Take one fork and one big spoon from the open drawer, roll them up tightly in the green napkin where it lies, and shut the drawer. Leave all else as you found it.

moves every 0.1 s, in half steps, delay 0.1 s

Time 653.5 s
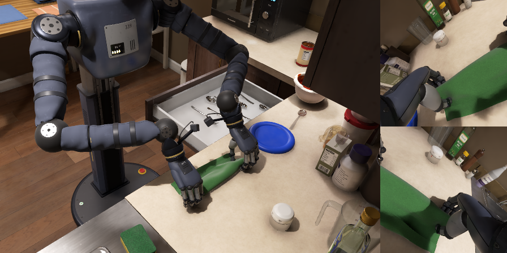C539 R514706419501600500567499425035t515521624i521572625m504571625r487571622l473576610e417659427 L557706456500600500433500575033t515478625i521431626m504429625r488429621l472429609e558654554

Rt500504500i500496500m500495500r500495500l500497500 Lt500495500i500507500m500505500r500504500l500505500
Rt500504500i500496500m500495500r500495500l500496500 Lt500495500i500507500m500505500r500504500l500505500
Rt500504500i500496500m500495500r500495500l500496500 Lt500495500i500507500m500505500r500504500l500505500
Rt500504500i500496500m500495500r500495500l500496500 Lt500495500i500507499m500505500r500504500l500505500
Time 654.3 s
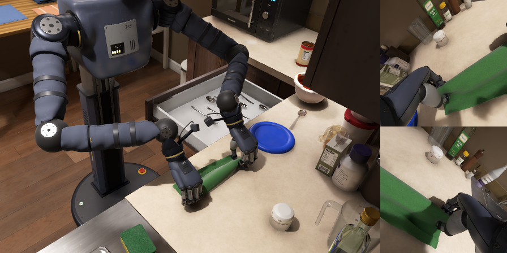C539 R514706419501600500567499425014t516531625i521562625m504558625r487558622l472566610e417659427 L557706456500600500433500575006t515466625i521449626m504442625r488439621l472443609e558654554

Rt500505500i500495500m500495500r500494500l500494500 Lt500493499m500505500r500504500l500505500
Rt500506500i500494500m500495500r500494500l500494500 Lt500492499m500505500r500505500l500505500
Rt500506500i500494500m500495500r500494500l500494500 Lm500506500r500505500l500505500
Rt500507500i500493500m500494500l500494500 Lt500496499i499503499m500506499r500505500
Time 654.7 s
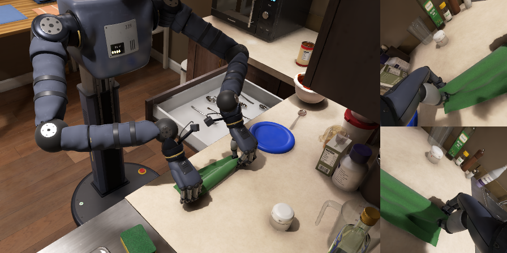C539 R514706419501600500567499425005t515535625i521557626m504553626r487552622l472559610e417659427 L557706456500600500433500575001t515464626i522450626m504447626r488444621l472448609e558654554

Rt500508499i500493499l501494499 Lt500492498i499505499m500502499r500508500
Rt500508499i500492498l501494499 Lt501486496i499508497m501502498
Rt500512497m500496498 Lt502480494i498511496m501503498
Rt501518495i499491497m501494497r500499500 Lt502479493
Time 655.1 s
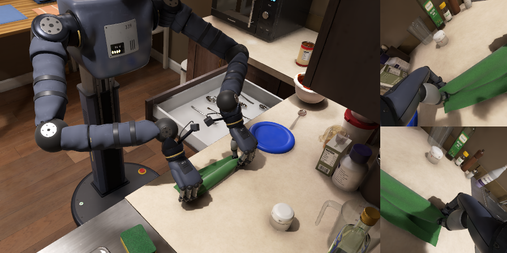C539 R514705419501600499567499425001t515536626i521553626m504550627r487548622l473551609e417659427 L557706456500600500433500575000t515463626i522449626m504449626r488452622l472451609e558654554

Rt502522492i498489496m501492496 Li498512495m500504498
hold
Ri499489496
R501500498 L502498501
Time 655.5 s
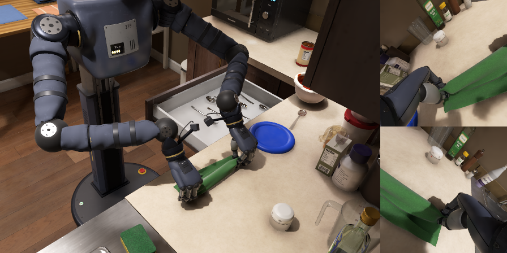C539 R514705419501600500567499425000t515537626i521552626m504550627r487547622l473549609e417659427 L557706456500600500433500575000t514462626i522450626m504449626r488453621l472451609e558654554

R501488498e505488494 L503486500e507486500
R502476497 L504474498
R501470496 L504468498
R500472497 L503472500
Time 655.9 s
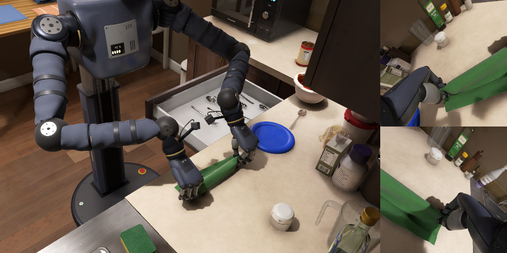C539 R515703419501600499567499425000t516537626i522552626m504550627r487547622l473549609e417657426 L557703456500600500433500575000t514462626i522450625m504449626r488453621l472451609e559652554

R498482499 L502484501
R500494500
L500498500
hold
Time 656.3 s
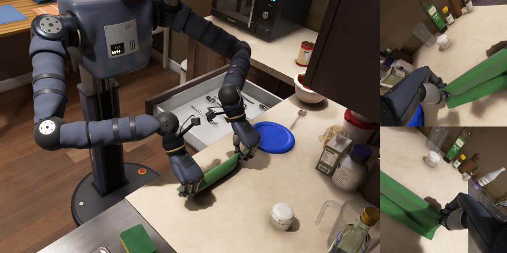C539 R515699419501600500567499425000t516537626i522552626m504550627r487547622l473549609e417656425 L558699456500600500433500575000t514462626i522450625m504449626r488453621l472451609e560650554

hold
hold
hold
hold
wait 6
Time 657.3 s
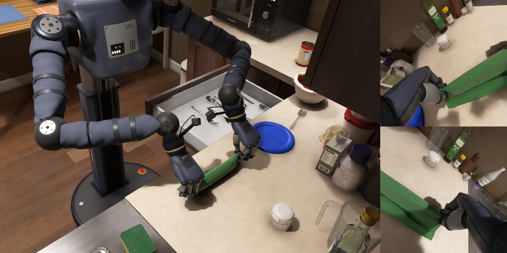C539 R515699418501600500567499425000t516537626i522552626m504550627r487547622l473549609e418656425 L558699456500600500433500575000t514462626i522450625m504449626r488453621l472451609e560650554

hold
R500482500 L500482500
R500462500 L500464500
R498454499 L499454502
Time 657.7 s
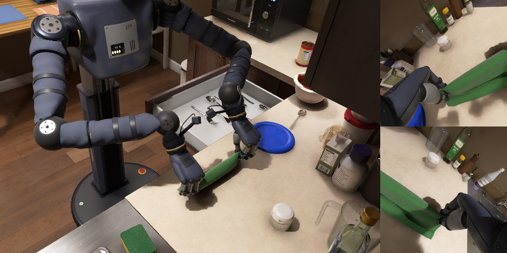C539 R515696418501600500567499425000t516537626i522552626m504550627r487547622l473549609e418655425 L558696456500600499433501575000t514462626i522450625m504449626r488453621l472451609e560650554

R498456499 L499456502
R501468498 L503470500
R504488495 L504490495
R509514491 L509514491
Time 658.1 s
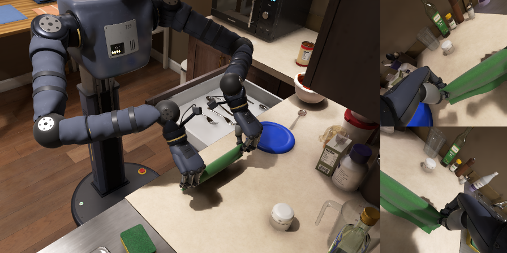C539 R515689418501600499567499425000t516537626i522552626m504550627r487547622l473549609e418652424 L558689456500600500433501575000t514462626i522450625m504449626r488453621l472451609e561647554

R512534487 L511532488
R517538480 L516538482
R519534477e515502506 L521534478
R520532475 L523532475
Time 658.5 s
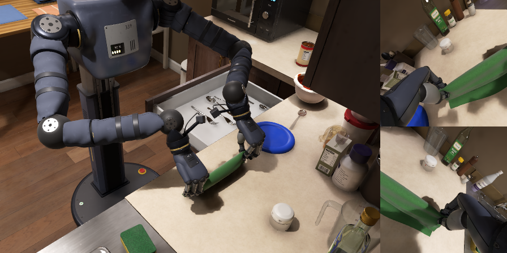C539 R518695415500600500567499425000t516537626i522552626m504550627r487547622l473549609e420654425 L561696452500600500433500575000t514462626i522450625m504449626r488453621l472451609e560649552

R523530475 L523530475
R522528476 L519526477
R517522480 L517522480
R508512489 L510514490
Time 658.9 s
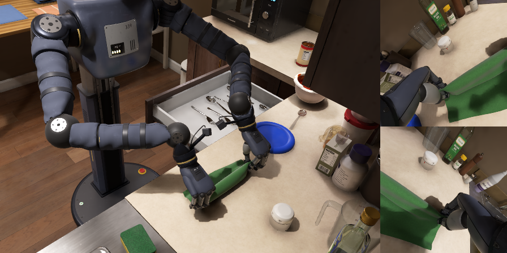C539 R523702409500600500567500425000t516537626i522552626m504550627r487547622l473549609e425654427 L566702447500600500433500575000t514462626i522450625m504449626r488453621l472451609e557651547

hold
hold
hold
R500500500 L500500500
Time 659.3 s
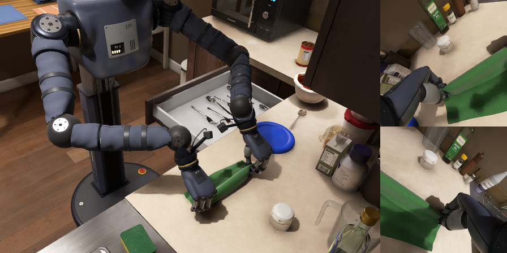C539 R524703408501600500567499425000t516537626i522552626m504550627r487547622l473549609e426655427 L567703446500600500433500575000t514462626i522450625m504449626r488453621l472451609e557651546

hold
hold
hold
hold
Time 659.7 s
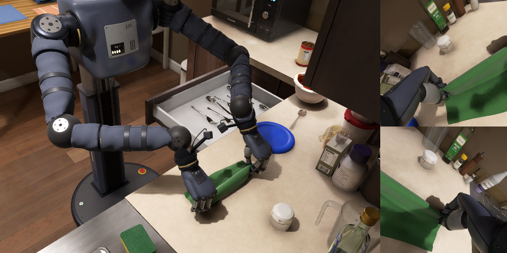C539 R524703408501600500567499425000t516537626i522552626m504550627r487547622l473549609e426655427 L567703446500600500433500575000t514462626i522450625m504449626r488453621l472451609e557651546

hold
hold
hold
hold
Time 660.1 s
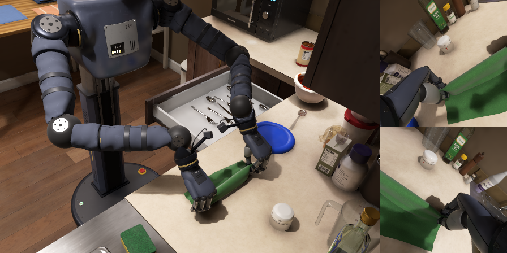C539 R524703408501600500567499425000t516537626i522552626m504550627r487547622l473549609e426655427 L567703446500600500433500575000t514462626i522450625m504449626r488453621l472451609e557651546

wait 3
R500484500490500493500 L500484500491502491500e508494513
R500468500480500483500 L500468500481502482500e511494525
R498458503476500478500 L498456503475500477500
R496454502473500476500 L498454503472500477500
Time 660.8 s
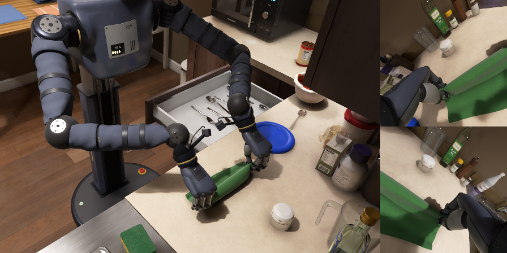C539 R524700408507599492566490426000t516537626i522552626m504550627r487547622l473549609e423655427 L567700446507599493434510575000t514462626i522450625m504449626r488453621l472451609e558651548

R497456500473500476500 L499456502472500477500
R499458502473500476500 L500456500473500476500
R500464500473500476500e478508499 L500464500473500476500
R499474502473500476500 L499474502473500476500
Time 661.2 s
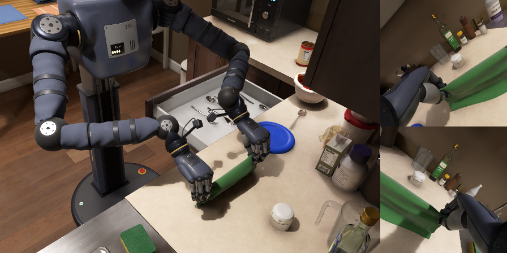C539 R525689407525593472562463431000t516537626i522552626m504550627r487547622l473549609e417657426 L567689445525593472439537570000t514462626i522450625m504449626r488453621l472451609e559653555

R496496502473502476500 L496496505473500476500
R491518509475502477500t501521493 L493518510473500476500
R481532523482500484500 L481532523482500484500e485534528
R470536535 L470536535492500494500e489522529
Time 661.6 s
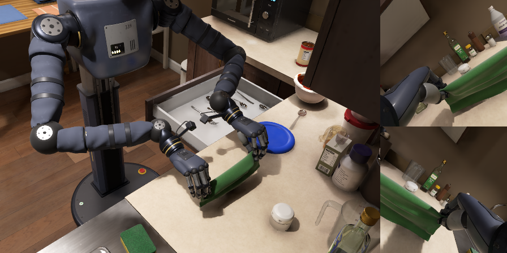C539 R524687408540580455553439440000t516537626i522552626m504550627r487547622l473549609e412663428 L567688446541579455448561560000t514462626i522450625m504449626r488453621l472451609e556660561

R465536539 L466536540498500499500e492516529
R463536538503500502500 L465536539505500504500
R472536529513500512500 L473536530515500513500
R482534519522500521500e500490493 L482534522523500519500
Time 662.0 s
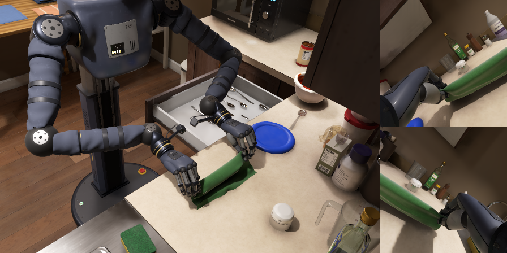C539 R517695416542578453552437442000t516537626i522552626m504550627r487547622l473549609e406669432 L560695454542578453449563558000t514462626i522450625m504449626r488453621l472451609e554664567

R488528513524500522500 L488526513523500519500
R491520509520500520500 L491522509520500517500
R495510506512500511500 L495510504512500511500
hold
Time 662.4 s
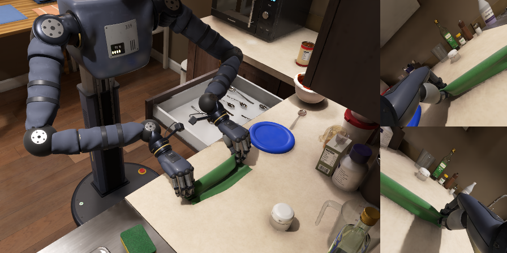C539 R514702420530589466560455433000t516537626i522552626m504550627r487547622l473549609e406667430 L556703458530589466441545567000t514462626i522450625m504449626r488453621l472451609e555662567

hold
L499500502
R501498498502500501500 L500500500502500501500
R505496494509500509500 L506496495510500510500
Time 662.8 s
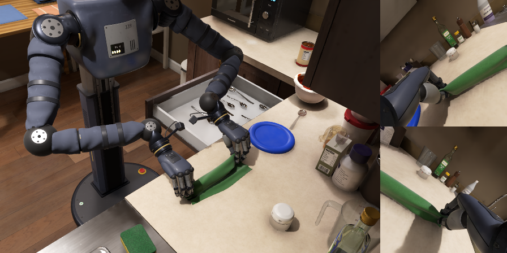C539 R513703420528590468560457433000t516537626i522552626m504550627r487547622l473549609e406667430 L556703458528590468440543568000t514462626i522450625m504449626r488453621l472451609e555662566

R509492487518500516500 L511492488518500516500
R513490485525500520500 L515490486523500519500
R513490485525500523500 L515490486525500523500
R513490485525500523500 L513490485525500523500
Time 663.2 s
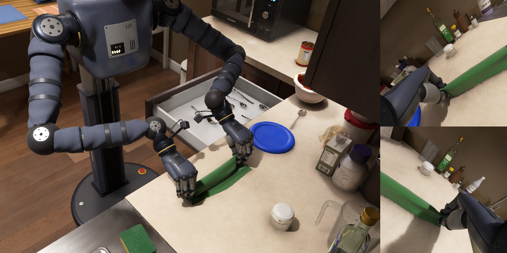C539 R515702418519596479564472428000t516537626i522552626m504550627r487547622l473549609e410663428 L558702456519596479436528572000t514462626i522450625m504449626r488453621l472451609e557658562

R513490485525500523500e540466489 L512492487526500521500e509468457
R512494487525500523500e541466490 L512494487525500523500e506468455
R513496485525500523500 L513496485525500523500
R512498484525500523500 L513498485525500523500
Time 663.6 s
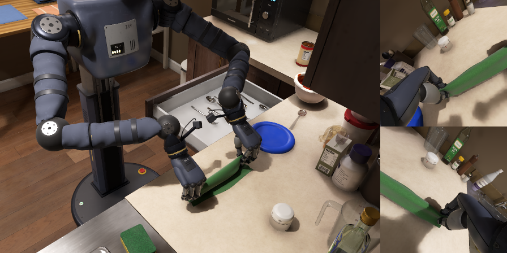C539 R517700416501600498566498425000t516537626i522552626m504550627r487547622l473549609e419656426 L560700454501600499434502575000t514462626i522450625m504449626r488453621l472451609e559651553

R513500485525500523500 L513500485526500521500
R513504485525500523500 L513504485526500521500
R513506485525500520500 L513506485525500523500
R513508485525500520500 L513508485525500523500
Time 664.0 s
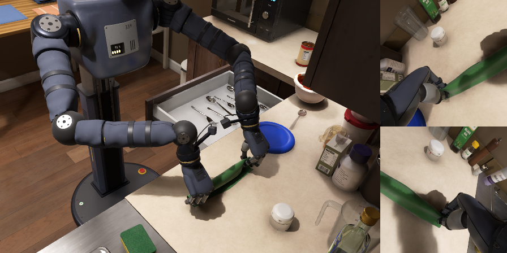C539 R519701413483597518564525428000t516537626i522552626m504550627r487547622l473549609e431651428 L562701451484597519436475572000t514462626i522450625m504449625r488453621l472451609e557648541

R513510485525500523500 L513508485525500520500
R512508487522500521500 L512510487523500519500
R508508489517500517500 L510508490520500517500
R503504492510500510500 L506504495510500510500
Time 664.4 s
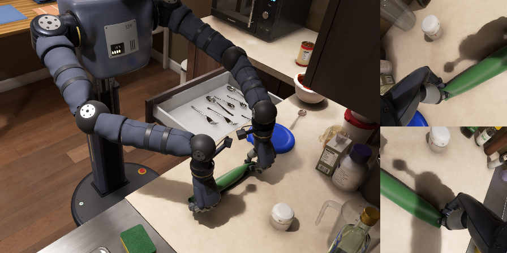C539 R522702411468587536558549435000t516538626i522552626m504550627r487547622l473549609e446645434 L564703448468587537442451565000t514462626i522450625m504449626r488453621l472451609e550644526

hold
L500498503
hold
hold
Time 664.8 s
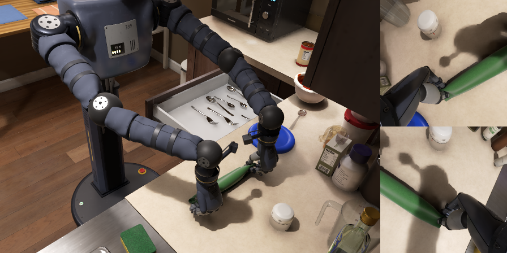C539 R522703410464584540556554438000t516538626i522552626m504550627r487547622l473549609e452642437 L565703448464584540445446563000t514462626i522450625m504449626r488453621l472451609e547642521

R500502500
R500502500
L502500501
R500500500
